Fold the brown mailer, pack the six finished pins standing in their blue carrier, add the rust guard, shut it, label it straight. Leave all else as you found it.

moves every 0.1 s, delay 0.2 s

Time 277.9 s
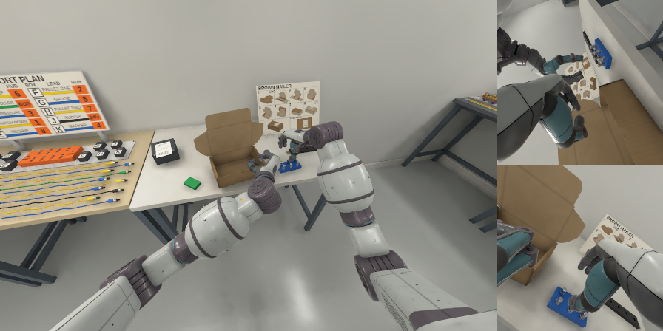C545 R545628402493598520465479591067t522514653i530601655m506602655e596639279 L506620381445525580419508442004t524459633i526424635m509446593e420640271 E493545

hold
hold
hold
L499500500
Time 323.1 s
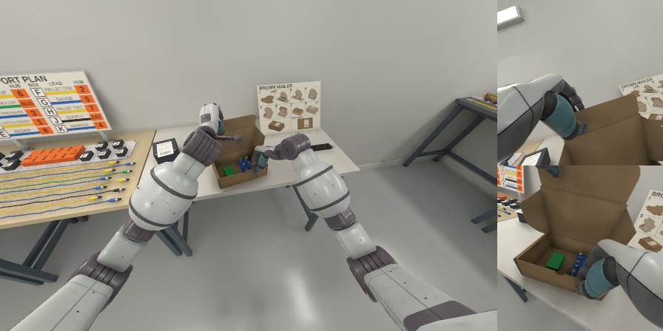C545 R507641384465593488464499593000t520548653i526565654m506566653e592640280 L469589398509567574527569433026t521465653i530418655m506419655e401632271 E493545

Lt500500501i500501500m500501500
Lt500499500i500501500
Lt501490497i500506498m500503499
Lt500499500i500502500m500502500
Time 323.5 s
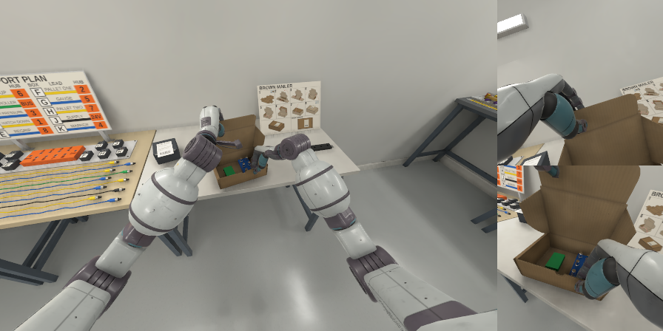C545 R507640384465593488464499593000t520548653i526564654m506566653e592640280 L469589397509564576527572436018t522461652i530422654m506422654e400633270 E493545

Lt499499501i500502501m500504501
Lm500503501
Lt500498500i500504500m500505500
Lt500496500i500505500m500505500
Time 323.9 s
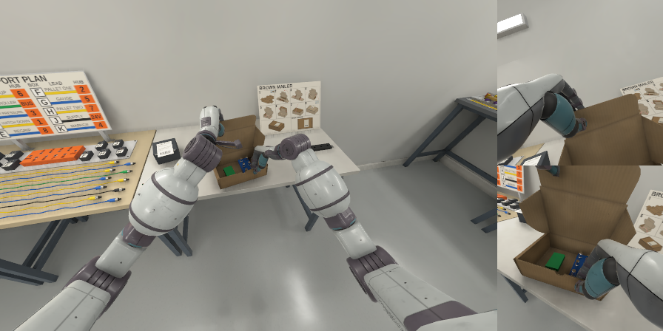C545 R507640384465593488464499593000t520548653i526564654m506566653e592640280 L469589397509565576527572436014t522459653i530425655m506425655e400633270 E493545

Lt500496500i500505500m500505500
Lt500496500i500505500m500505500
Lt500496500m500505500
Lt500495498i500505498m500502499
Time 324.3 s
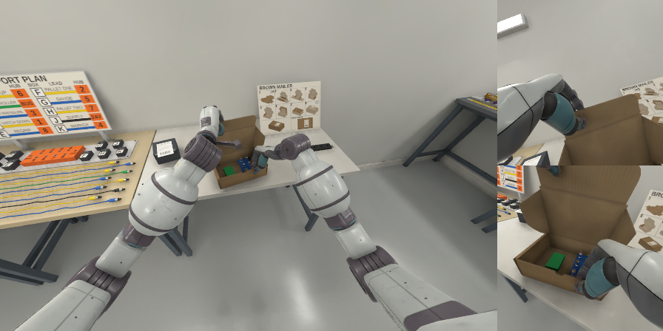C545 R507640384465593488464499593000t520548653i526564654m506566653e592640280 L469589397509565576527572436004t522455653i530429655m506431655e400633270 E493545

Lt502484494i500512495m500504497
Lt503473489i499519492m500507495
Lt503471488i499519492m500508496
L500501501501500501500i499520491
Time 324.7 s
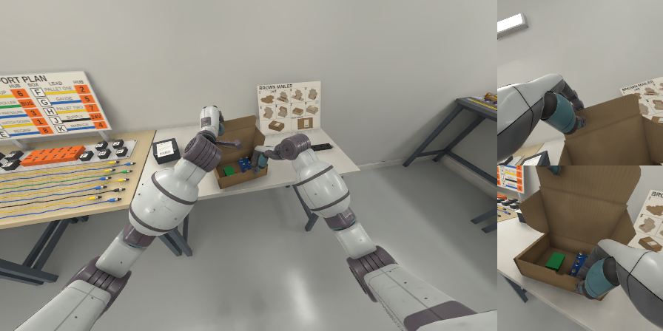C545 R507640384465593488464499593000t520548653i526564654m506566653e592640280 L469589397509565576527572436000t522452652i530432654m506435653e400633270 E493545

L501503497507500503500t503472488
L503506494514500506500
L503508492518500507500
L503509493519500508500e504518470
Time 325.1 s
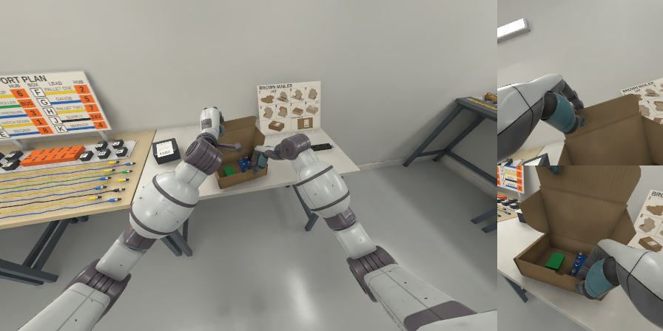C545 R507640384465593488464499593000t520548653i526565654m506566653e592640280 L470590396506558581524578442000t522452652i530432654m505435653e401635265 E493545

L503512493519500508500e507518469
L503514493518500507500e509517470
L502512496512500505500
hold
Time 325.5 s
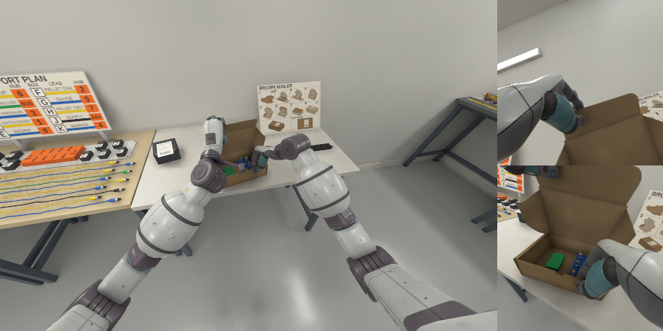C545 R506641385465593488464499593000t520548653i526565654m506566653e592640280 L471592393501536593515592464000t522451652i530431655m505435654e403643254 E493545

hold
hold
Lt502474489i499522491m501509496
L499505503501500500500
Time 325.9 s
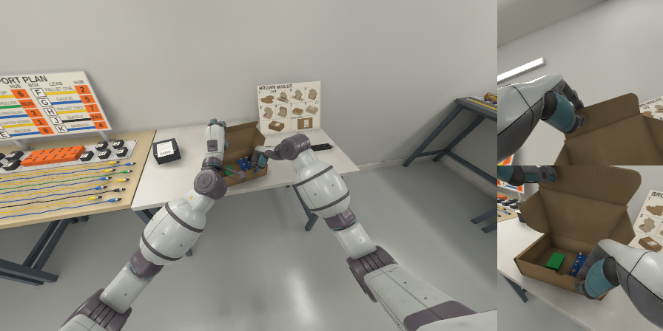C545 R506641385465593488464499593000t520548653i526565654m506566653e592640280 L471593392501532595513594468000t522451652i530431655m505435654e404644252 E493545

L498511503506500502500
L498518504511500505500
L498524505510500505500t500475489i496523490
L498525506506500503500
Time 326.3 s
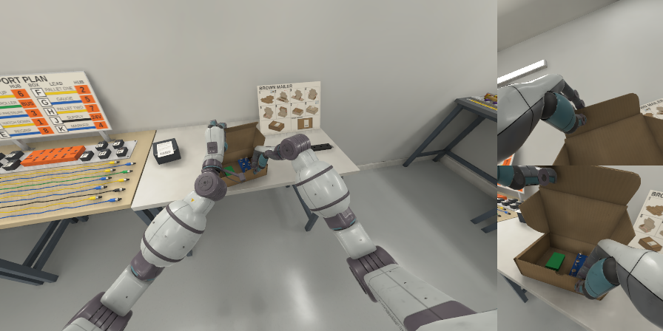C545 R506641385465593488464498593000t520548653i526565654m506566654e592640280 L471595392500525597511596476000t524450652i533431655m505434654e406646249 E493545

L498522508499500500500
L498519509493500498500
L499513507t500471487i492516492m502511494
L500510505496500499500
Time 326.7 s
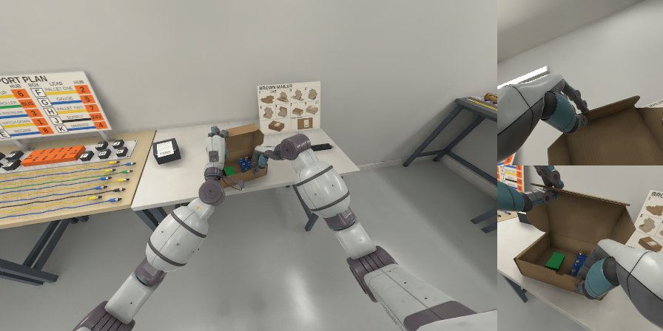C545 R507641385465593488464499593000t520548653i526565654m506566653e592640280 L470601394500523597510597478000t523453653i537437653m505433655e408648246 E493545

L500509504
hold
Lt501478491i495513494m500511495
L499507503496501498500t500492498i498504499m500504499
L500508502493501497500t500501500i501500500m501500500
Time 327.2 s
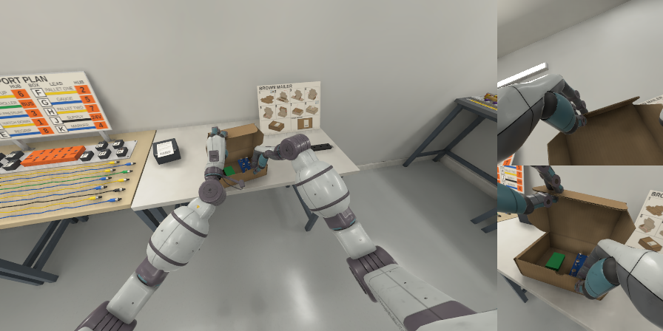C545 R506641385464593488464498593000t520548653i526565654m506566653e592640280 L470602394499524597510597476000t523452653i535436653m506431655e408648246 E493545

L501508501492500497500i502500500m501500500
L502507500492500497500t501499499i500502499m500502499
L502507500491500497500i500502499
L502507501491501496500t501500500i500500499m500503499
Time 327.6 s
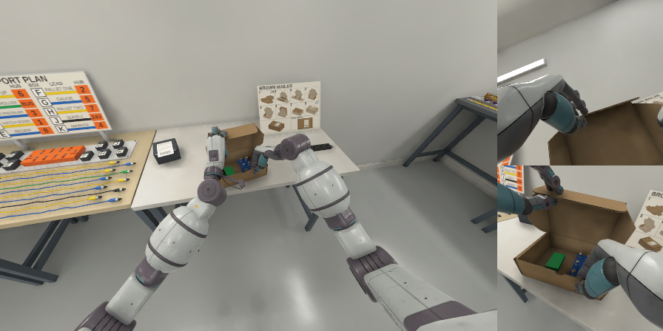C545 R507641385465593488464499593000t520548653i526564654m506566653e592640280 L471603393500530595513594470005t522455653i535433654m507426656e408648246 E493545

L502509502490501496500t501504500i500495499m500500498
L502510501490501496500t501502500i499496499m500504497
L502511502489500496500t500505500i498493500m500504496
L502511501489500496500i497495501m500507496
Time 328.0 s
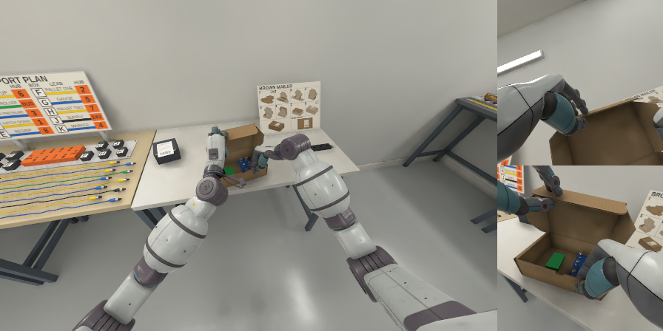C545 R507641385465593488464498593000t520548653i526565654m506566653e592640280 L471604392502540592517590460012t522458653i535431653m506420657e407647247 E493545

L502511501489500496500t499506499i497493501m499506495
L501512502488501495500i497496501m499508496e493494509
L501512503487501495500t500505499i498494500m499506496e493493511
L500512503487500495500t500504500i499495500e495494510
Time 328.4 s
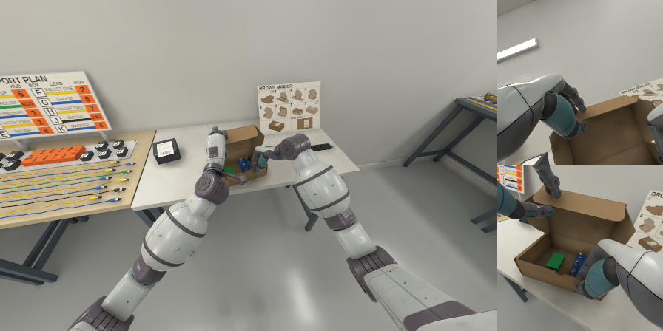C545 R507641385465593488464498593000t520548653i526565654m506566653e592640280 L472607390504551586521584450026t521466653i532423654m506415655e406645250 E493545

L500511502489500495500t500505500i499493500m500498499
L500511503490500496500t500502501m500497501
L499512504490500496500t500504500i500494500m500492501
L499510503491500497500t500502500i500497500m500494502
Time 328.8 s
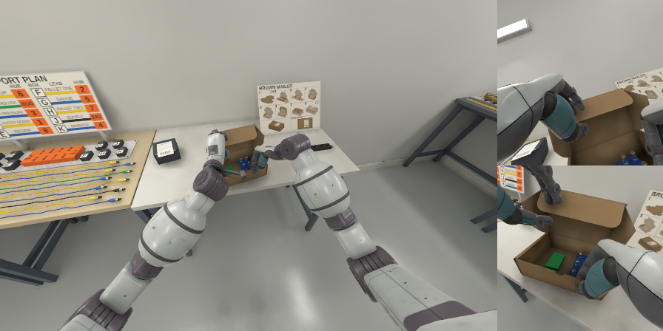C545 R506641385465593488464499593000t520548653i526564654m506566653e592640280 L472610389508562578526574438033t521471653i530416654m505419651e404644253 E493545

L503497493t500505500i500495500m500491502
L507482484497500499500t500502500i500498500
L507470485493500497500t500505500i500495500m500491501e503494518
L503465494488500495500t500507500i500493500m501489501e503486533
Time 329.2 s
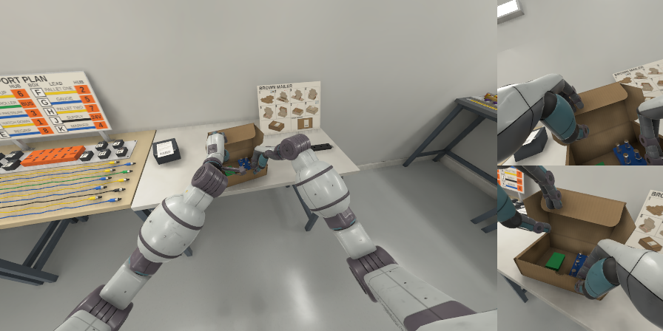C545 R507641384465593488464499593000t520548653i526564654m506566653e592640280 L473611387510569572528567432044t521474653i530410654m505410653e405643254 E493545

L496464502484502494500t501508500i500492500m501488501e500479540
L488468505483504493500m500496500e495476537
L476473505484507493500m500502500e482475527
L467479506485510492500t500501500i500499500e471475517
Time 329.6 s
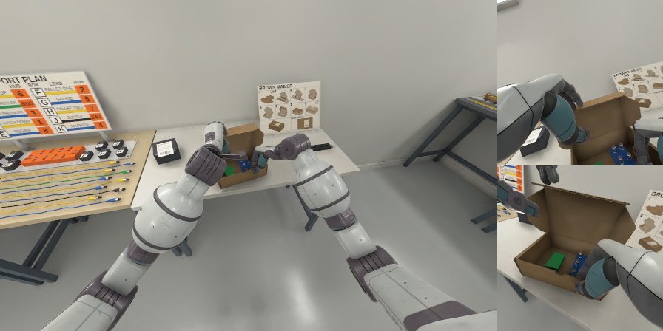C545 R506641384465593488464499593000t520548653i526564654m506566653e592640280 L473598384517579559532553421062t521482653i530403654m506397655e405636268 E493545

L461482507486512492500
L462484507488512492500
L475489505492508495500
hold
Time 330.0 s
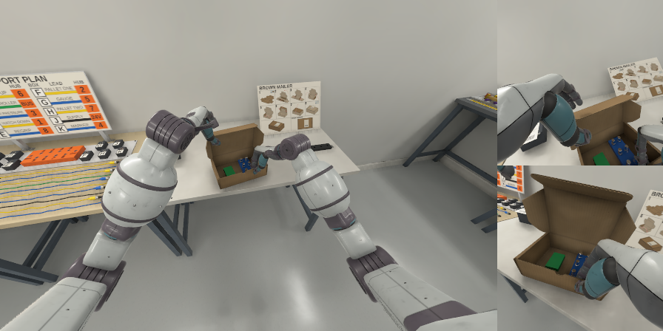C545 R507641384465593488464499593000t520548653i526564654m506566653e592640280 L461589385533586539524532409062t522484653i530401654m506400654e393626273 E493545

L500501502
hold
Rt503523491i502482493m500493497 L499502502
R500510500t501508498i501494498m500498499 L496503503500502499500
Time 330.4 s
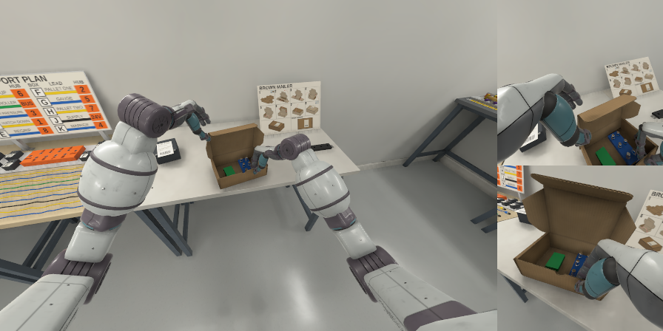C545 R506641384465593488464499593000t520548653i526565654m506566653e592640280 L457587385537587533521527406062t522484653i530401654m506400654e391624274 E493545

R500509500t501500500i501500500m500501500 L493504505499503499500
R500508500t500499500i501501500 L492505506499504499500
R499505500t500501500i500499500m500499500 L493504505499505499500
R500500500t500501500i500499500m500499500 L493504503499505499500
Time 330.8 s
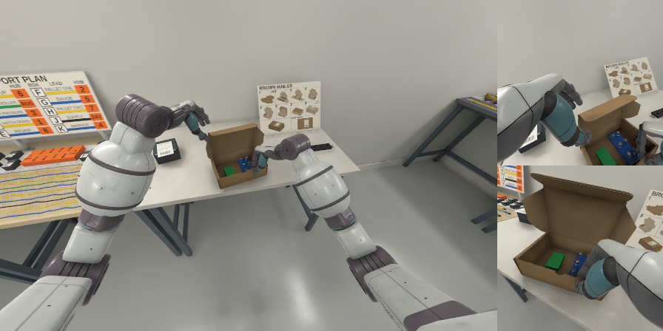C545 R507642384465593487464499593000t521546653i526566655m506567654e592640279 L455587386539587532518526405062t522484653i530401654m506400654e389624273 E493545

Rt500500499i500501499m500501500 L492503503499505499500
R500499500t500497499i499509501m500506500 L491505503499505499500
R499499500501500501500t500500499i501504499m500502500 L492505504500505499500
R499498500t500498500i501504499m500503500 L492505504499505499500
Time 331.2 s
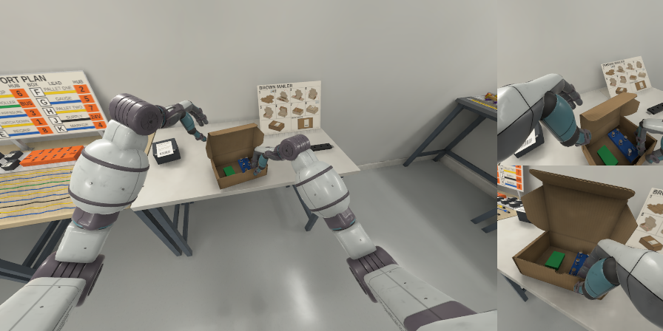C545 R507642384465593487464499593002t521545653i526567655m506568654e592640279 L453588387542587528511525404062t522484653i530401654m506400654e386622271 E493545

R501497500t500495500i502505499m500505500 L493505503499505499500
R506485502t501491500i502509500m500509500 L492504503499505499500
R512474504t501498501i502502501m500503501 L492505503499505499500
R521466507501498501500t501497501i502502501m500503501 L492503504499504499500
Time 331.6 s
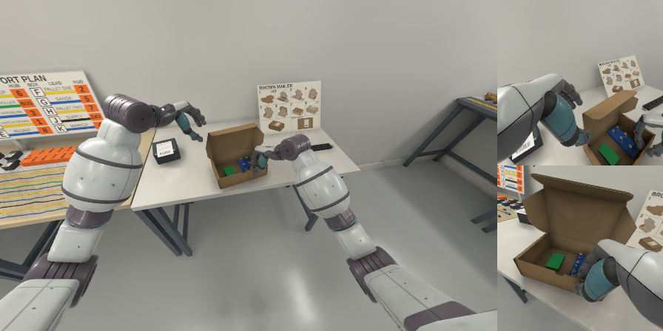C545 R506640384464593488464498593010t520542653i527573654m506572654e592640279 L450590388544586524505524403062t522484653i530401654m506400654e384621270 E493545

R529466509502495502500t500495500i501504500m500505500 L492505504499504499500
R538466512504493504500t500491500i501509500m500509500 L493505504499505499500
R543465514505491505500t500490500i500511500m500511500e522485507 L493504504499505499500
R545465515505490506500t500489500i500511500m500511500 L493503503499505499500
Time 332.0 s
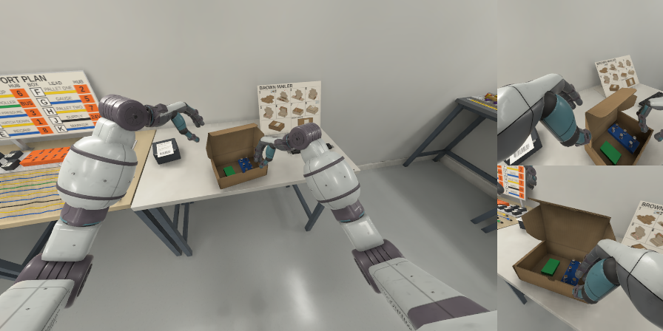C545 R516626387463592489460495591025t521535653i529580655m506580654e600633285 L446592389547586519499523403062t522484653i530401654m506400654e382620270 E493545

R541467516505490506500t500489500i500511500m500511500 L493504503499505499500
R530472517507490507500t500489500i500510500m500510500 L493504504500505499500
R517481516509488509500t500494500 L493505504500505499500
R506489514510487510500 L493505504499505499500
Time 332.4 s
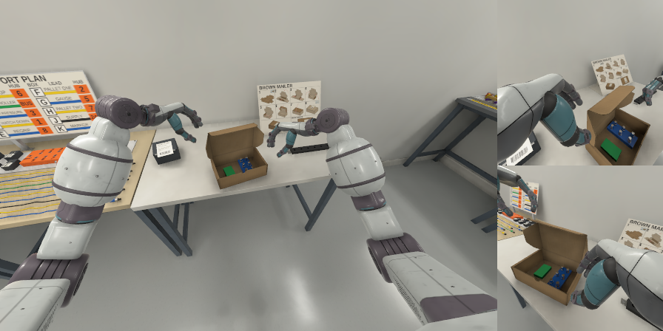C545 R533611394457590491449484584053t521521653i530594655m506594655e607626288 L444593390550586515492522403062t522484653i530401654m506400654e381618270 E493545

R501492512510487510500 L494504504499504499500
R499494511511487510500 L496505504499504499500
R498495511511487510500 L498506503500505499500
R496495512511487510500 L500506503501504499500
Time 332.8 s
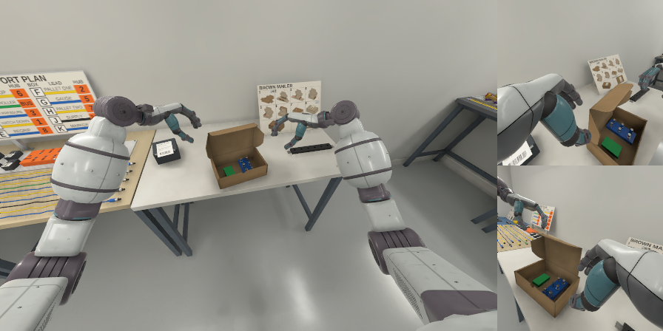C545 R535606399446584495438465570061t521517653i530599655m506599655e603626291 L441594392551585511485521403062t522484653i530401654m506400654e380617271 E493545

R495495512511487510500 L500506504502504500500
R495496513511487510500 L501508504503504500500
R495496513510487510500 L503507503504504500500
R494495513510487510500 L505508503503503500500
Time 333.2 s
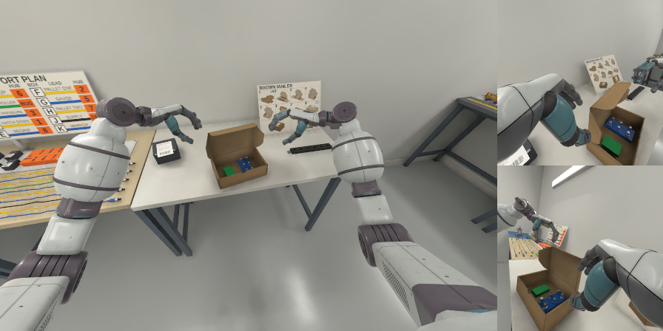C545 R533603404435576497433445550061t521517653i530599655m506599655e596626297 L441597393552585509479523405062t522484653i530401654m506400654e381618271 E493545

R494495513511487510500 L505507504503503500500
R494495514511487510500 L506507504503504499500
R495496514511487509500 L506508503504504499500
R494495514511487509500 L506508503504504500500
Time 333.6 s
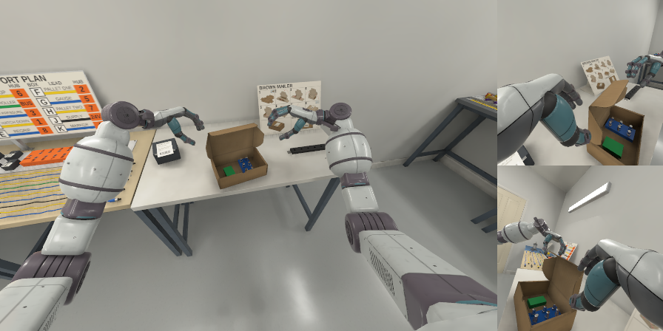C545 R530600409425566495435429527061t521517653i530599655m506599655e588621306 L443599395553584510475527407062t522484653i530401654m506400654e383619271 E493545

R495495513511487509500 L505507503503503500500
R494495513511487509500 L505507504503503500500
R494496514511487509500 L505507504503504499500
R493497512511487509500 L506508504504504499500
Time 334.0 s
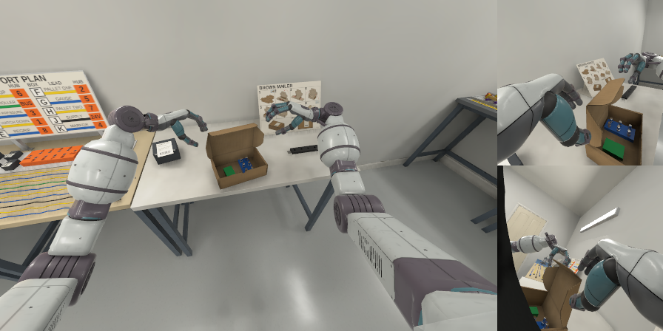C545 R528598415418556490443418503061t521517653i530599655m506599655e580611317 L445602396554583511470532410062t522484653i530401654m506400654e385621271 E493545

R490500509510488508500 L506508503504504500500
R477509503507491505500 L506508503503504500500
R464516497503495501500 L507506503503504500500
R464516491503497495500 L512505502503505501500
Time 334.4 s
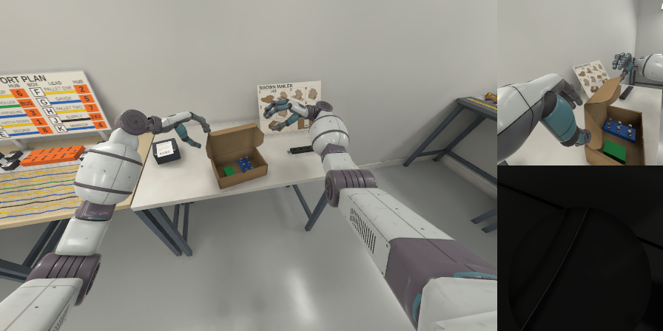C545 R524597419413546484457412482061t521517653i530599655m506599655e571595328 L448606397555583513465536414062t522484653i530401654m506400654e387622271 E493545

R473507488504498491500 L518502502504507503500
R481500486505497489500 L523499501504508504500
R484502485506496490500 L524500499505508504500
R490505484509495493500 L518503494507507503500
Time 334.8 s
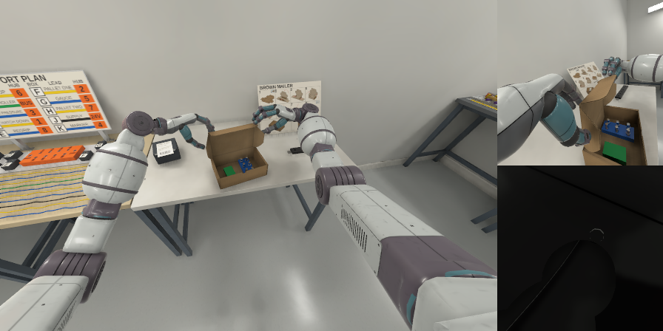C545 R511602415417553482452416475062t521517653i530599655m506599655e567601326 L454607399554583512457540419062t522484653i530401654m506400654e390622275 E493545

R497508483511493497500e508507494 L512505489509507502500
R502510481512491499500e515505495 L509507485510507501500t500498500
R504510481513490499500e518503495 L509505484511508501500
R505513481514490499500e519504494 L509509483510509501500
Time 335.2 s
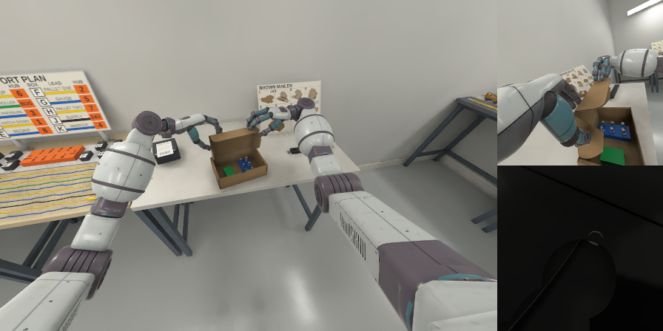C545 R508605408424563484447425460062t521516653i530599655m506599655e570605324 L460608396551584515447545429064t521485653i530401654m506400654e391625273 E493545

R505515482515490499500e520503494 L509510484510510501500
R505517482515490499500i501500500e522503493 L508512484510510502500t500497501
R505516483514491500500e521502493 L508512485510510502500
R503510489508494500500e513501495 L505508490506507501500
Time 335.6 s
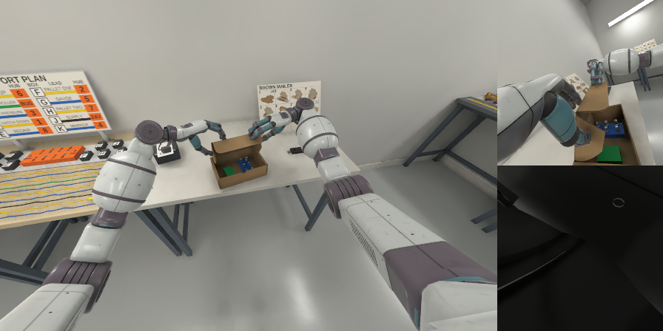C545 R510609402426566487452435441063t522516653i529599655m506599655e576606321 L463611390552583521439553441064t521485653i530401654m506400654e391628268 E493545

Lt500497500
R500501500i500499500 L500501500500501500500t500496500
R500501501500500500500 Lt500496499
Rt500502500
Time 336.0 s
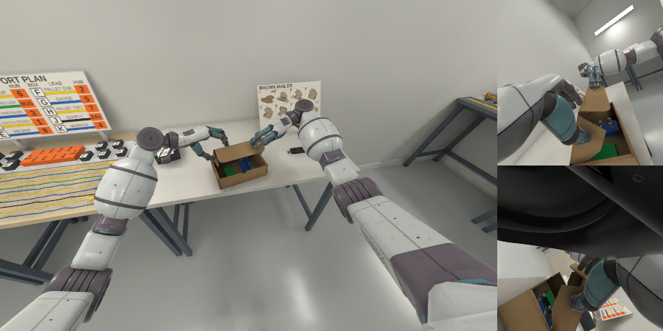C545 R512613397428568490457444429063t521516653i530600655m506599655e582607320 L465614386552582524433557452063t522484654i530401654m506400654e392630265 E493545

R500501500501500500500 L501501500500499501500t499497499
R499503497504498498500e508497500 L503503499499497506500i500501501
R499505495508496497500e516494499 L505505499497495511500
R500506494511495496500i499498500e520491499 L506506499496493514500
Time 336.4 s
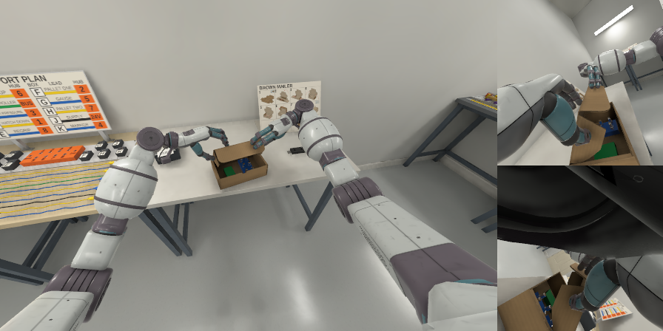C545 R512613397428569490457444429063t521516653i530600655m506599655e583606319 L465614386551582524432556452062t522483653i530400654m506400654e391630265 E493545

R501507493512495496500e520492498 L506506499497493514500
R501509492513496496500t499502499i499499499e518496495 L505506497499497509500
R500511492515496496500e516502492 L503507495501501504500i501502499
R501513492516496495500 L502508495502503500500
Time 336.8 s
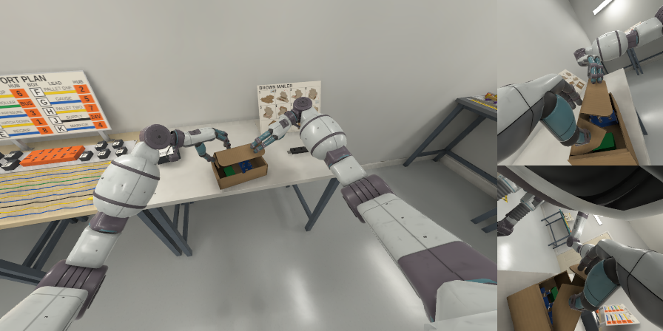C545 R512616395432574497459459419063t522516653i529599655m506600655e591604318 L467617386533591524428541443063t521483653i529400655m506400654e389626268 E493545

R500512492516497494500t498503500i501501501m500498500 L502507495503503500500
R500512493516499494500 L502506496502503500500
R499512494516501494500 L502506496502504500500
R498513494515502493500 L502507496502504499500t500498500
